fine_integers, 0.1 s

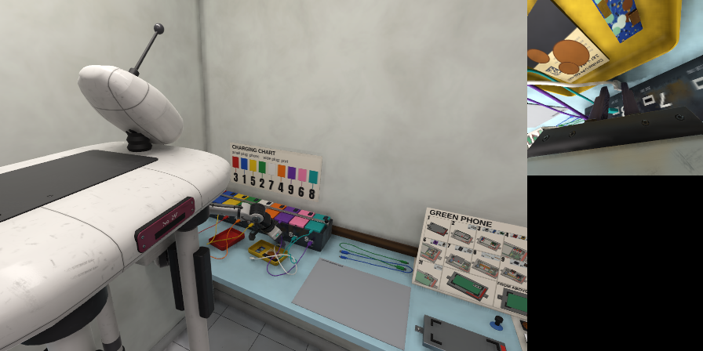R 755 -183 27, 45 -36 -82, 63 78 0, 22. Base. Camera -324 -475 752, 89 31 -34, 34 -94 2
75484,-18252,2745,8537,24050,-2649,2244,0,0,0

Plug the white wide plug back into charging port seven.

75386,-18237,2170,8537,24046,-2652,2249,19,-1,-3
